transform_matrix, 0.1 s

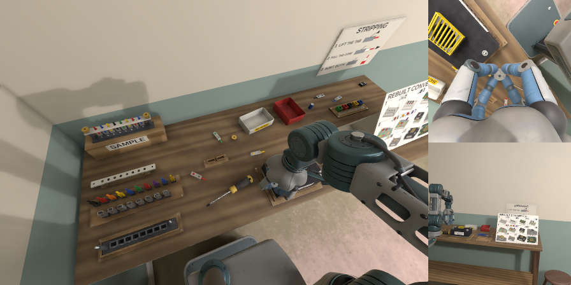R 213 333 147, 0 0 -100, -100 -2 0, 17, tips 0 -18 157, 19 0 157, 0 18 157, -18 0 157. Base. Head 70 58. Camera -36 228 696, 18 50 -85, 94 -34 0
matrix: 0.022 -1.000 0.003 0.213 -1.000 -0.022 0.000 0.333 0.000 -0.003 -1.000 0.147; gripper: 0.017; thumb: 0.000 -0.018 0.157; index: 0.019 0.000 0.157; middle: 0.000 0.018 0.157; ring: -0.018 0.000 0.157
base: 0.000 0.000 0.000
head: 1.220 1.012

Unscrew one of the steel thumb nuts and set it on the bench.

matrix: -0.410 -0.912 0.003 0.195 -0.912 0.410 -0.001 0.331 0.000 -0.003 -1.000 0.108; gripper: 0.003; thumb: 0.000 0.004 0.144; index: -0.016 0.001 0.132; middle: 0.001 -0.018 0.132; ring: 0.016 0.001 0.133
head: 1.219 1.012
